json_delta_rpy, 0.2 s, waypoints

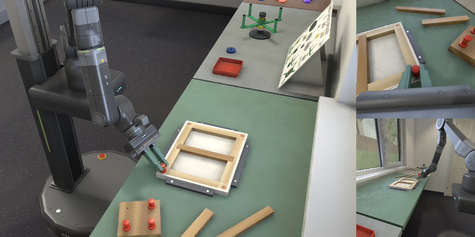R 507 -287 41, 74 -22 -63, -28 -96 0, 16. Base. Camera 858 -1033 856, -29 74 -61, 93 36 -1

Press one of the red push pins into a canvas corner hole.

{"arm": {"position": {"x": 0.2, "y": -0.1, "z": -0.8}, "rotation": {"roll": 0.4, "pitch": 0.6, "yaw": 0.0}, "grip": 0.37}, "base": {"forward": -0.1, "left": 0.0, "turn_left": 0.0}}
